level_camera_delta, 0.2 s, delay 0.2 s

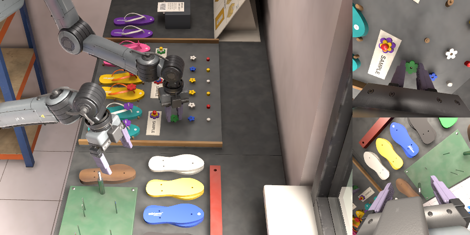R -182 1075 982, 24 97 -5, -49 8 -87, 94. L -27 1247 1327, 0 100 0, 97 0 25, 29. Base. Camera 2080, -1 69 73, 100 1 0

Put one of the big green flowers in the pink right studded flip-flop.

L492480519500502500495 B500500500
